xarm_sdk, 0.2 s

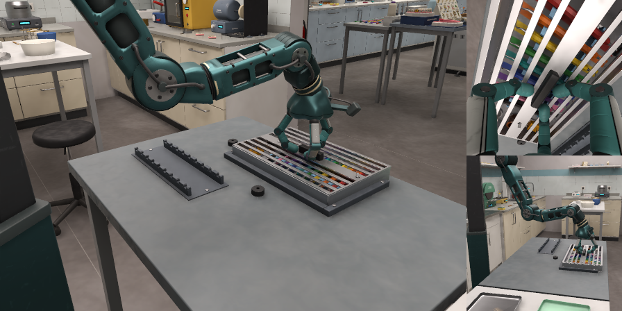R 440 -311 38, -3 3 -100, -86 50 4, 34, tips 0 -26 137, 22 13 136, -21 12 136. Base. Camera -346 -496 402, 83 38 -42, 41 -91 -2
arm.set_servo_cartesian([440.4, -310.8, 38.3, 177.5, 0.7, -120.3])
arm.set_gripper_position(195)
arm.move_thumb(0.0, -25.8, 136.8)
arm.move_index(21.8, 12.6, 136.5)
arm.move_middle(-21.5, 12.4, 136.4)
base.move(0.0, 0.0, 0.0)

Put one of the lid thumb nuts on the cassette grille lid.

arm.set_servo_cartesian([440.4, -310.9, 49.2, 177.5, 0.7, -120.3])
arm.set_gripper_position(196)
arm.move_thumb(0.0, -25.7, 136.7)
arm.move_index(21.8, 13.0, 136.5)
arm.move_middle(-21.3, 12.3, 136.4)
base.move(-0.1, 0.0, 0.0)
